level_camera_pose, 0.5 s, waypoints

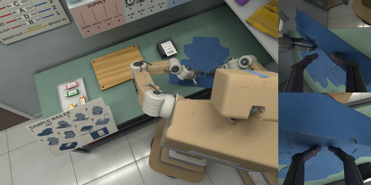R 462 1151 602, -23 93 27, -97 -19 -16, 17, tips 0 -16 145, 0 18 147. L 350 1102 553, 59 77 26, -70 64 -31, 32, tips 0 23 145, 0 -25 147. Base. Camera 1173, -4 93 38, 100 4 0
R616788401477593527403481484017t500500500i500500500 L588775388559577526430564469032t500500500i500500500 B500500500

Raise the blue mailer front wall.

R616791400476594526403480484037t500481505 L587773383559577526430564469039t500506501
